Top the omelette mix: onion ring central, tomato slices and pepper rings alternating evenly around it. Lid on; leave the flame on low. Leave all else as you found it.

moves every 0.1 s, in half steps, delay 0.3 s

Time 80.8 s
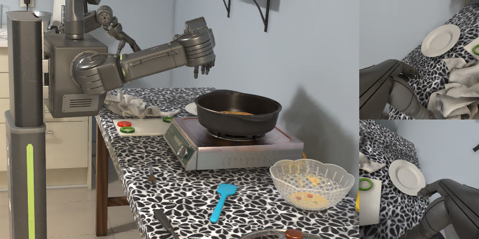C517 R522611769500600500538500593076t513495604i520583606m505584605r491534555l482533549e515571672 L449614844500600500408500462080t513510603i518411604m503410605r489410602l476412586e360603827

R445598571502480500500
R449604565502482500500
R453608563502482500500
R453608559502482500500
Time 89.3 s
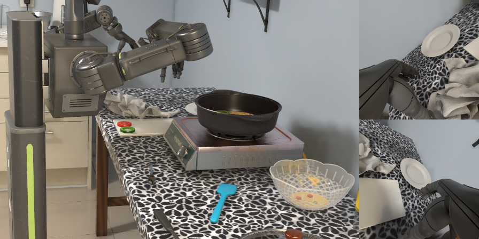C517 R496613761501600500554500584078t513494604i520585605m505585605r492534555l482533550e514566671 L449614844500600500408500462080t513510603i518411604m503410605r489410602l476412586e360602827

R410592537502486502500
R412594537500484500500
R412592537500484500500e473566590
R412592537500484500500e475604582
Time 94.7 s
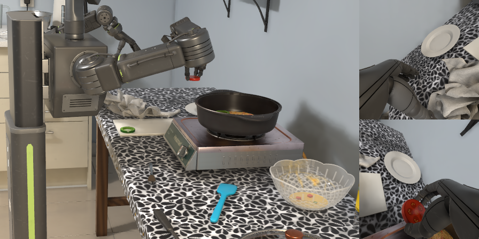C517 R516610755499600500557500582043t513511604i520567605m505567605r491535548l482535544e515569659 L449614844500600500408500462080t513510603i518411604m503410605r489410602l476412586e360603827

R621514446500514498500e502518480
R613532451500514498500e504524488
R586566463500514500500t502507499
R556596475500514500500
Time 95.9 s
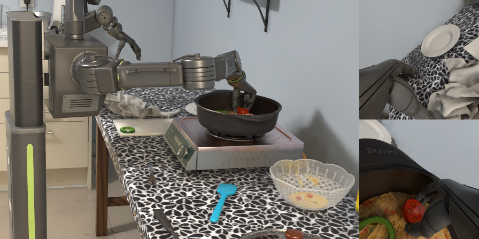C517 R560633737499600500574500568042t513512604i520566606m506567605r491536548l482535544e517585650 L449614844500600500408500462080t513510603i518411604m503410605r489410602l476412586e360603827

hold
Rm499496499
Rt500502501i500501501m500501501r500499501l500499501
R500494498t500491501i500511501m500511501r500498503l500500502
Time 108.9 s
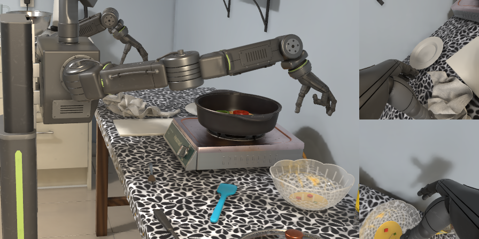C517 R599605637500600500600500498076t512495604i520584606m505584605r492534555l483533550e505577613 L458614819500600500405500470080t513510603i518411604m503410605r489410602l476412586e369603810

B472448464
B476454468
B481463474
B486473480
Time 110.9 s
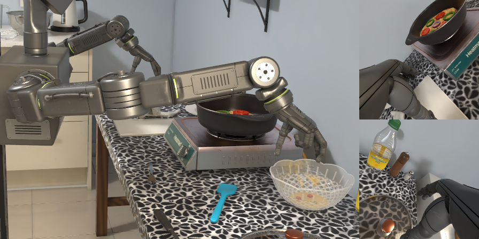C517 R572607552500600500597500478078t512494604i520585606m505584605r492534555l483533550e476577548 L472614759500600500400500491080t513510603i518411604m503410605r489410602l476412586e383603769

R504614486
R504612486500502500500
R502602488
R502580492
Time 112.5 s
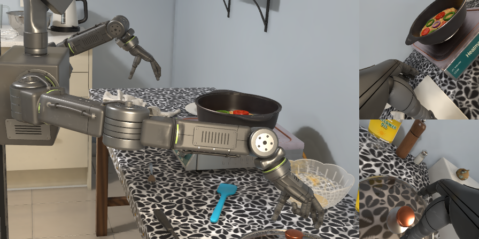C517 R575644548500600500597500476081t512492604i520585606m506587605r492534555l483533550e477593546 L472614759500600500400500491080t513510603i518411604m503410605r489410602l476412586e383603769

R498530500500502498500t500504501i500500499m500497500
R496558502t500509501i500494500m500492500
R496566502t500512500i500491499m500488500
R498548500t500510500i500494499m500488500
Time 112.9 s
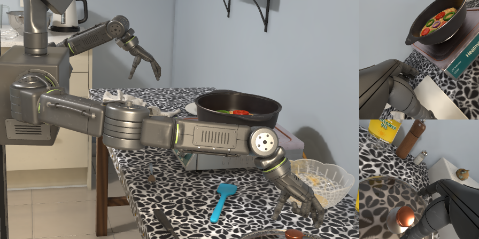C517 R575643548500600500597500476081t512492604i520585606m506587605r492534555l483533550e477593546 L472614759500600500400500491080t513510603i518411604m503410605r489410602l476412586e383603769

R498526498t500508499m500488500
Rt500510500i500495499m500488500
Rt500511500i500490500m500488500
Rt500511500i500489500m500488500
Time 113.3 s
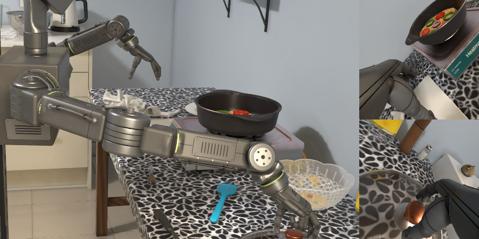C517 R575653548500600500597500475059t513504605i520575606m505576605r492534555l483533550e477597546 L472614759500600500400500491080t513510603i518411604m503410605r489410602l476412586e383603769

R498500500t500510500i500489500m500488500
Rt500510500i500488500m500497500
Rt500500499i500492500m500498499
Rt501505498i500500499m500497498r500500499
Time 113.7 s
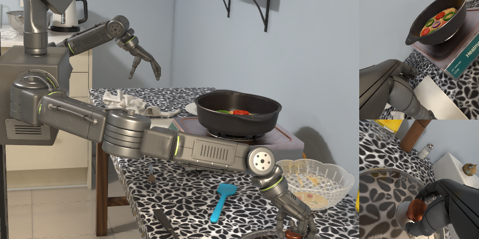C517 R575655548500600500597499475037t512515605i520567606m505562605r492534555l483533550e478598547 L472614759500600500400500491080t513510603i518411604m503410605r489410602l476412586e383603769

Rt501510497i499498498m500493497r500500497l500500498
R498496500i499499499m500494498
R498490500t501511498i499497499m499493498
R498484500r500500498l501500498
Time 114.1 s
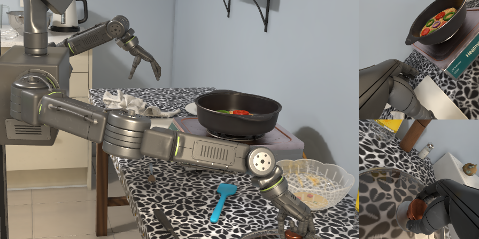C517 R575655548500600500597500475030t512517605i520560606m506559606r492534555l483533550e478598547 L472614759500600500400500491080t513510603i518411604m503410605r489410602l476412586e383603769

R498470500i500496499r500500498
R496454500t501512498i500495500m500492498r500500498l501500498
R496436500t500513497i500494499r500500498l500500498
R496424500t500514497m500491497r500500498
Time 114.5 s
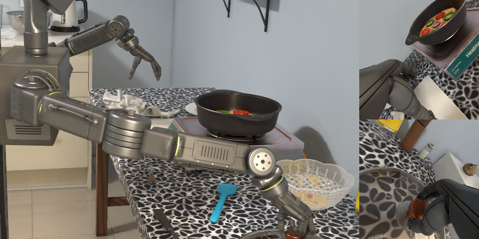C517 R575655548500600500597500475028t513519604i519561605m505558605r492534553l482533548e478598547 L472614758500600500400500491080t513510603i518411604m503410605r489410602l476412586e383603769

R496440500r499500498l500500498
Rr499500498l500501499
Rl500501499
hold
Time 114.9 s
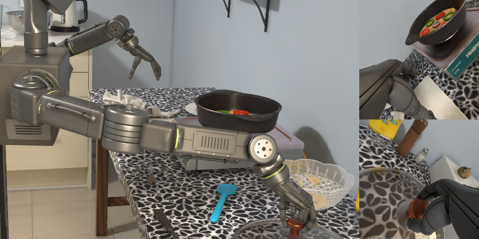C517 R575646548500600500597499475027t513519604i520560605m505558606r492534550l483533545e477594545 L472614758500600500400500491080t513510603i518411604m503410605r489410602l476412586e383603769

hold
Rr500501499l500501499
hold
R496492502
hold
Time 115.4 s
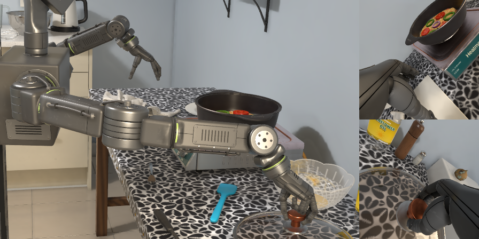C517 R575642548500600500597500475027t513519604i520560605m505558606r491534548l482534544e477593545 L473614758500600500400500491080t513510603i518411604m503410605r489410602l476412586e383603769

hold
Rt500514497r500501499l500501500
hold
hold
R490480514500496500500
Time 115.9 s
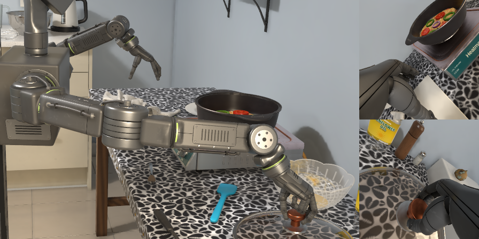C517 R574642548500600500597500475027t513519604i520560605m505558606r492535548l482535543e476592545 L472614758500600500400500491080t513510603i518411604m503410605r489410602l476412586e383603769

R482462528500490498500
R471438546500484498500
R463422560500480496500
R457410575500476496500e480462478
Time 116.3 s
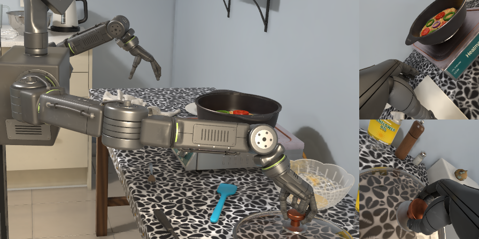C517 R574642548500600500597500476027t512519604i520560605m505558606r492535547l481535543e476592545 L473614758500600500400500491080t513510603i518411604m503410605r489410602l476412586e383603769

R453402583500472496500e480458482
R451398585500470496500e484460488
R451396585500470498500e486462494
R451396585500470498500e490464500
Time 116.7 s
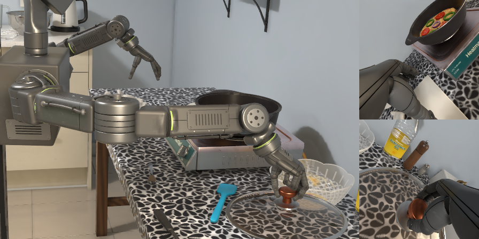C517 R569630558502600500599497487027t512519604i520560605m505558606r492535547l481535543e472587540 L472614758500600500400500491080t513510603i518411604m503410605r489410602l476412586e383603769

R453398585500472498500e494464506
R457406577500474496500e500468510
R461418567500478498500e500470512
R471436550502482498500e500474510
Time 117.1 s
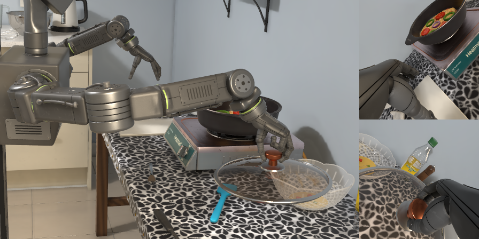C517 R561613573505600500600495504027t512519604i520560605m505558606r492535547l481535543e469580538 L472614758500600500400500491080t513510603i518411604m503410605r489410602l476412586e383603769

R478456534502488498500
R488474518
R494486506500496500500
hold
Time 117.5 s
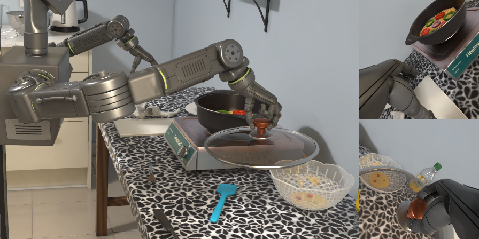C517 R555599586507600500598493518027t512519604i520560605m505558606r492535547l481535543e469575539 L472614759500600500400500491080t513510603i518411604m503410605r489410602l476412586e383603769

R496494500
hold
B500501501
B501507506
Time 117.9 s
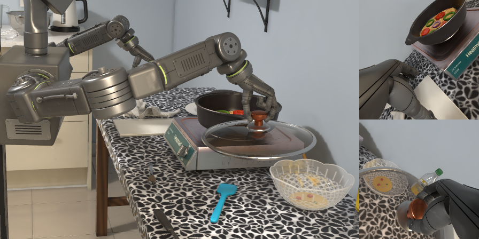C517 R554596588507600501597493522027t512519604i520560605m505558606r492535547l481535543e469574540 L472614759500600500400500491080t513510603i518411604m503410605r489410602l476412586e383603769

B503518517
B504531530
B505543542
B506552550
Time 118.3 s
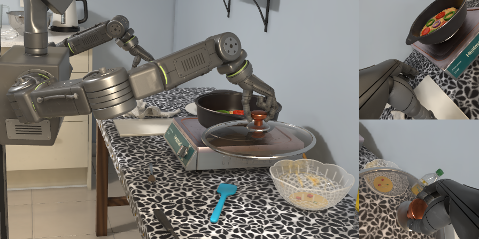C517 R554596589507600501597493522027t512519604i520560605m505558606r492535547l481535543e469574541 L472614759500600500401500490080t513510603i518411604m503410605r489410602l476412586e382603770

R494492506 B507559556
B507562560
B507563561
B507561559
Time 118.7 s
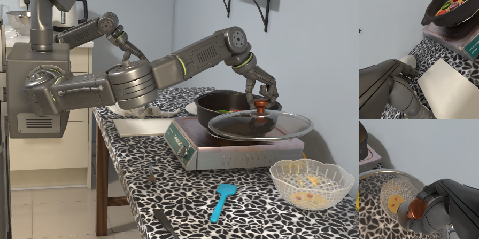C517 R559597626506600502594493533027t512519604i520560605m505557605r492535547l481535543e480573568 L458614785500600500402500479080t513510603i518411604m503410605r489410602l476412586e368603784

B506556554
B506548547
B505537537
B504525525
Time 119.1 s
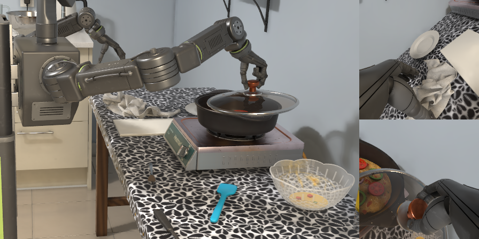C517 R559597682506600503587493549027t512519604i520560605m505557606r492535547l481535543e491574611 L431614821500600500408500462080t513510603i518411604m503410605r489410602l476412586e342603805

B501513512
hold
hold
hold
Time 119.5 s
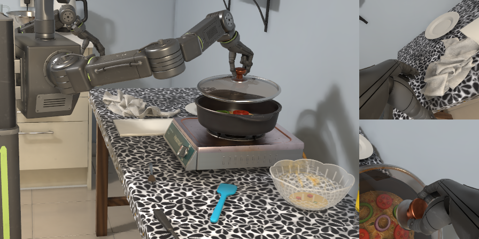C517 R553596719506600503581493559026t512520604i520560605m505557606r492535547l481535543e495574639 L410614842500600499413500452080t513510603i518411604m503410605r489410602l476412586e324603815

hold
hold
hold
hold
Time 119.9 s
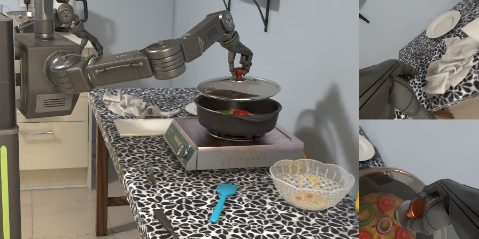C517 R553597718506600504580493559026t512520604i520560605m505557606r492535547l481535543e494574640 L410614842500600500413500451080t513510603i518411604m503410605r489410602l476412586e323603815

hold
hold
hold
R498504498
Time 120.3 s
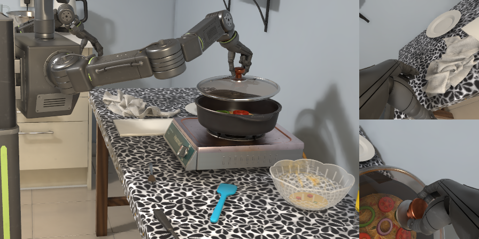C517 R553596719506600504580493559026t512520604i520560605m505557606r492535547l481535543e494574641 L409614842500600500413500451080t513510603i518411604m503410605r489410602l476412586e323603815

R500512496500500502500
R502520494
R502520494502500502500
R502522496502500502500
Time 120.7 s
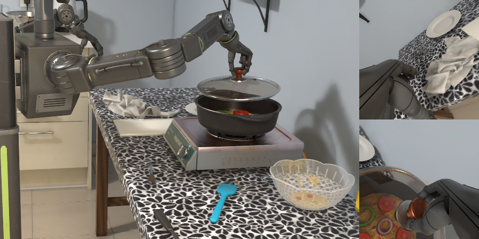C517 R553597719506600504580493559026t512520604i520560605m505557606r492535547l481535543e494574641 L409614842500600500413500451080t513510603i518411604m503410605r489410602l476412586e323603815

R502520496
R500518496500500502500
R498514496
R494512494
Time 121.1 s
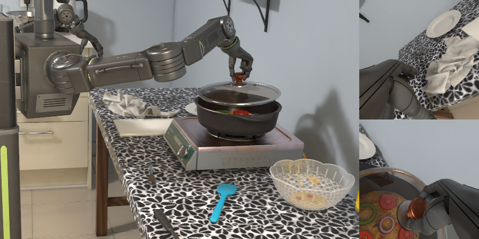C517 R553601719504600504580494559026t512520604i520560605m505557606r492535547l481535543e495576640 L409614842500600500413500451080t513510603i518411604m503410605r489410602l476412586e323603815

R492510492
R494508494498500502500
R496508498496500504500
R500508502494500506500
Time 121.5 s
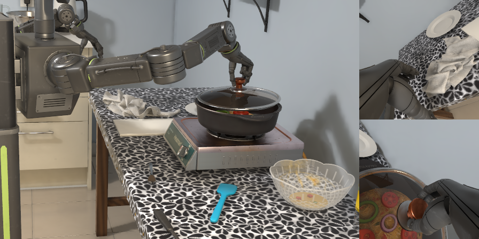C517 R554605718503600504580495559026t512520604i520560605m505557606r492535547l481535543e495577639 L409614842500600500413500451080t513510603i518411604m503410605r489410602l476412586e323603815

R502508504494500508500
R504506504
R502504502498500504500
hold
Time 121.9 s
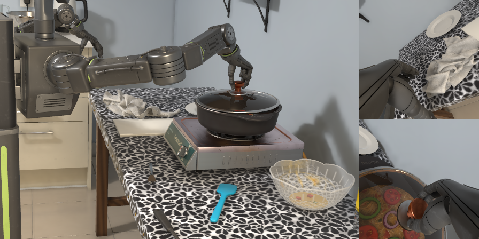C517 R553607718501600503580497559026t512520604i520560605m505557606r492535547l481535543e495578640 L409614842500600500413500451080t513510603i518411604m503410605r489410602l476412586e323603815

hold
hold
R498498498t500510497i499496499m500494497r500501500
Rt500503499i500499500m500498499r500501500
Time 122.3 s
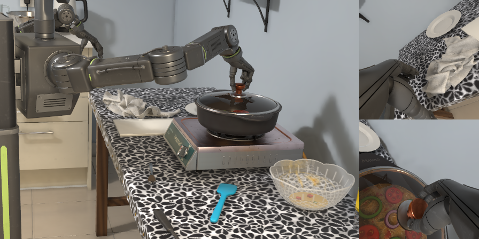C517 R554610719497600500580502559026t512520604i520560605m505557606r492535547l481535543e496578642 L409614842500600500413500451080t513510603i518411604m503410605r489410602l476412586e323603815

Rt500499500i500501500m500501500r500499500
Rt500499500i500501500m500501500r500499500
Rt500498500i500502500m500502500
Rt500498500i500502500m500503500
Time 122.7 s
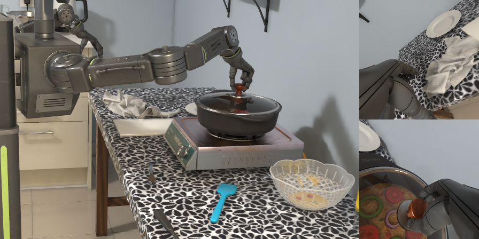C517 R554610719497600500580502559027t512520604i520560605m505557605r492536547l481535543e496578642 L409614842500600500413500451080t513510603i518411604m503410605r489410602l476412586e323603815

Rt500494500i500506500m500508500r500500501l500499501
Rt500489500i500513500m500515499r500498502l500500502
Rt500485500i500516500m500517499r500499505l500499503
Rt501487500m500513500r500499503l501498505
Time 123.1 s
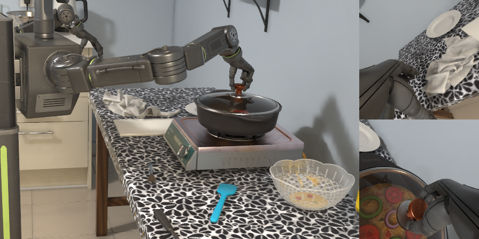C517 R554610719498600500580502559032t512517604i520563605m505560606r492535547l481535543e496578642 L409614842500600500413500451080t513510603i518411604m503410605r489410602l476412586e323603815

Ri500505500r500500503l501499503
Rr500501503l500500502
Rr500501503l500500501
Rl500500501
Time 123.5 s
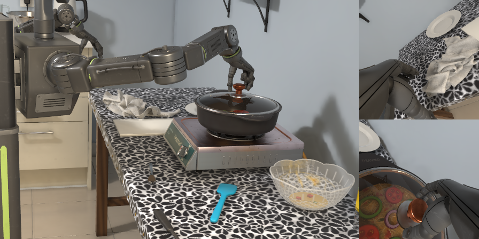C517 R554610719498600500580502559063t512502604i520579605m505577605r492534551l482534547e496578642 L409614842500600500413500451080t513510603i518411604m503410605r489410602l476412586e323603815

Rr500500502l500500501
R498498498l500500501
R498496498
R498492498l501499501
R498488498
R498476498
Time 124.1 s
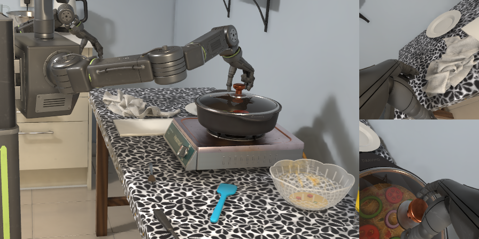C517 R554610719498600500580502559066t513500604i520579605m505579606r492534555l482534549e496578642 L409614842500600500413500451080t513510603i518411604m503410605r489410602l476412586e323603815

R498460498
R488434496500496498500
R470418490500494498500e486458494
R436424483500492498500e476454470
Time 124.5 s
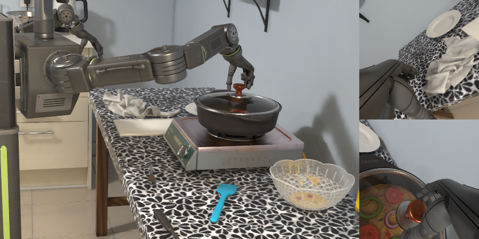C517 R554608719498600500580502559066t513500604i520579605m505579606r492534555l482533550e496578642 L409614842500600500413500451080t513510603i518411604m503410605r489410602l476412586e323603815

R408444475500492498500e465456446
R394466471500492498500e463470436
R398478473500492498500e463474442
R418486479e471484456
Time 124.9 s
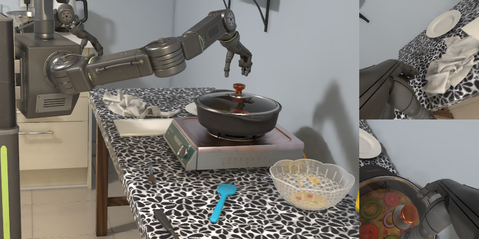C517 R549596718499600500579501562066t513500604i520579605m505579606r492534555l482533550e494571641 L409614842500600500413500451080t513510603i518411604m503410605r489410602l476412586e323603815

R440490485e482494470
R466496490500498502500e492498486
hold
hold
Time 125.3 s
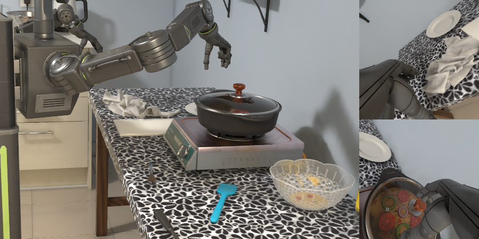C517 R532590713501600500576499565066t513500604i520579605m505579606r492534555l482533550e487567630 L409614842500600500413500451080t513510603i518411604m503410605r489410602l476412586e323603815

hold
R498498498
hold
hold
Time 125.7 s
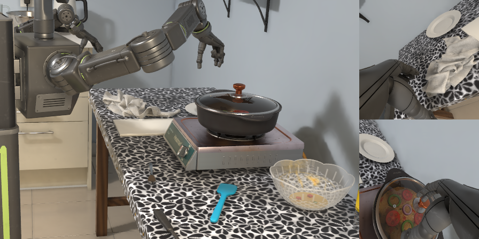C517 R528590713500600500575500566066t513500604i520579605m505579606r492534555l482533550e486566628 L409614842500600500413500451080t513510603i518411604m503410605r489410602l476412586e323603815

hold
R500500496
hold
hold
R500498498
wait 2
B500498499
B499493494
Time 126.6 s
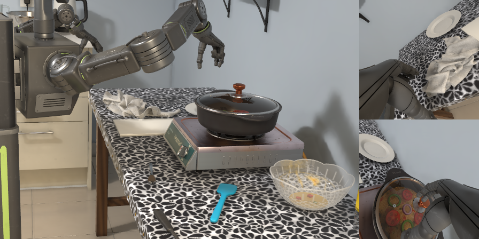C517 R528590712500600500575500566066t513500604i520579605m505579606r492534555l482533550e486567628 L409614842500600500413500451080t513510603i518411604m503410605r489410602l476412586e323603815

B497486487
B495479481
B493471475
B491464468
B490457462
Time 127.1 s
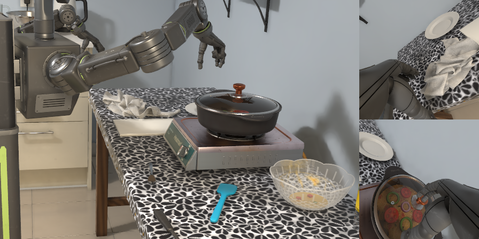C517 R528590710500600500576500565066t513500604i520579605m505579606r492534555l482533550e486567624 L411614841500600499412500452080t513510603i518411604m503410605r489410602l476412586e326603814

B489452457
B487447452
B485442448
B484438445
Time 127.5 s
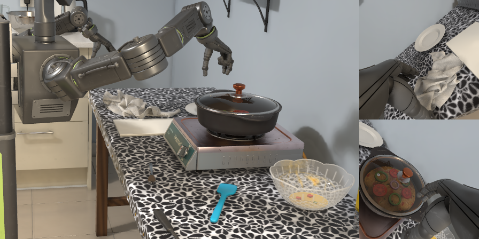C517 R532590680500600500582500557066t513500604i520579605m505579606r492534555l482533550e482567600 L429614822500600500408500461080t513510603i518411604m503410605r489410602l476412586e340603804

B483435442
B482432439
B481430437
B481429436
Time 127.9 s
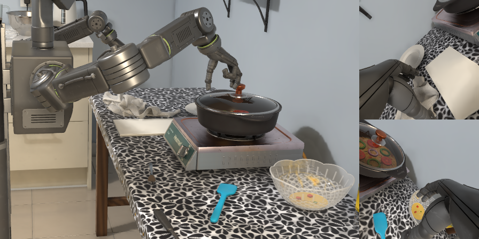C517 R533590633500600500590500544066t513500604i520579605m505579606r492534555l482533550e471567562 L452614789500600500403500475080t513510603i518411604m503410605r489410602l476412586e362603785

B481429436
B481430437
B482431438
B483433440
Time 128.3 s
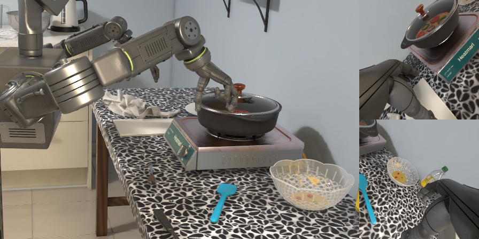C517 R525590577500600500596500527066t513500604i520579605m505579606r492534555l482533550e450567519 L473614745500600500400500493080t513510603i518411604m503410605r489410602l476412586e384603758

B484436442
B484440446
B485444450
B487449454
